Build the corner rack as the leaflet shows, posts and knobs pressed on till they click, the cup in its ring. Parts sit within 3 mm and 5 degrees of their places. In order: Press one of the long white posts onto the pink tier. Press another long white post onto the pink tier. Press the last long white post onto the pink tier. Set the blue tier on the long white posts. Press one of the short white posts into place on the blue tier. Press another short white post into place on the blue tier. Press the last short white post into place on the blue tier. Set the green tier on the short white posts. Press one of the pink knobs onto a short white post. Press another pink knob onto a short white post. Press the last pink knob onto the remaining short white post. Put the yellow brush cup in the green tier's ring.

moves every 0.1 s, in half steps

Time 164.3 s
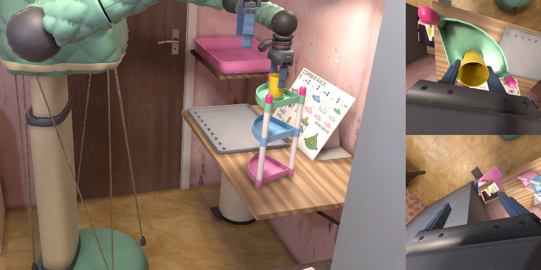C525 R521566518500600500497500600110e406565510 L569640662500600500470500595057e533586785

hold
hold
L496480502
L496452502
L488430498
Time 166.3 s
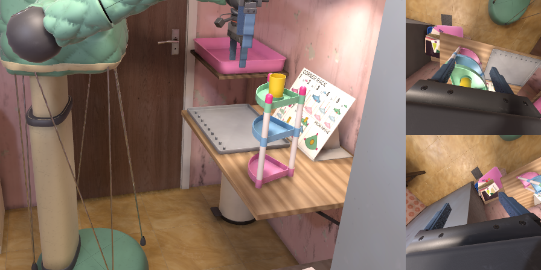C525 R521566518500600500497500600110e406565510 L531619651500600500470500595080e535579777

hold
hold
hold
hold
hold
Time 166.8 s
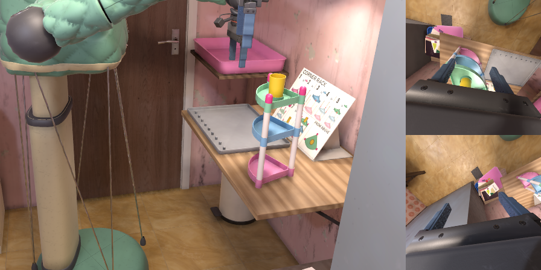C525 R521567518500600500497500600110e406565510 L531619651500600500470500595080e535579777

hold
hold
hold
hold
hold
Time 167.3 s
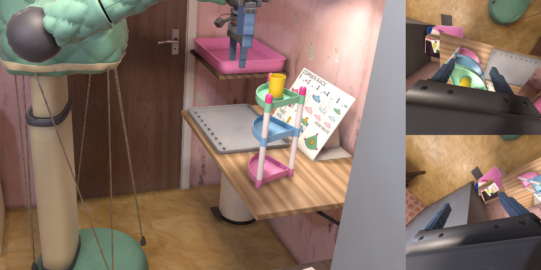C525 R521566518500600500497500600110e406565510 L531619651499600500470500595080e535579777

done
